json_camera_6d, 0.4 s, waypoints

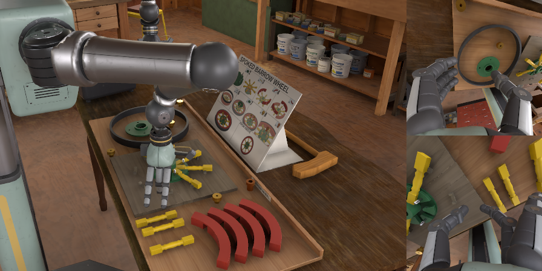R -117 145 1235, -1 88 47, -11 47 -88, 21, tips 0 -20 145, 23 99 132, 0 18 146, -23 101 130. L -203 -258 1728, 3 96 27, 43 23 -87, 64, tips 0 42 145, 23 -39 147, 0 -39 147, -23 -39 147. Base. Camera 1587, 0 -87 -49
{"right": {"position": [-0.117, 0.145, 1.235], "rotation": [0.994, 0.066, -0.092, -0.112, 0.471, -0.875], "gripper": 0.021, "thumb": [0.000, -0.020, 0.145], "index": [0.023, 0.099, 0.132], "middle": [0.000, 0.018, 0.146], "ring": [-0.023, 0.101, 0.130]}, "left": {"position": [-0.203, -0.258, 1.728], "rotation": [0.900, -0.142, 0.412, 0.435, 0.230, -0.871], "gripper": 0.064, "thumb": [0.000, 0.042, 0.145], "index": [0.023, -0.039, 0.147], "middle": [0.000, -0.039, 0.147], "ring": [-0.023, -0.039, 0.147]}, "base": [0.000, 0.000, 0.000]}

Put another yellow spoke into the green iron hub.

{"right": {"position": [-0.082, 0.235, 1.107], "rotation": [0.933, -0.132, 0.335, 0.358, 0.452, -0.817], "gripper": 0.020, "thumb": [0.000, -0.020, 0.145], "index": [0.023, 0.103, 0.128], "middle": [0.000, 0.018, 0.146], "ring": [-0.023, 0.103, 0.129]}, "left": {"position": [-0.203, -0.258, 1.727], "rotation": [0.900, -0.143, 0.412, 0.435, 0.231, -0.870], "gripper": 0.064, "thumb": [0.000, 0.042, 0.145], "index": [0.023, -0.039, 0.147], "middle": [0.000, -0.039, 0.147], "ring": [-0.023, -0.039, 0.147]}, "base": [0.000, 0.000, 0.000]}
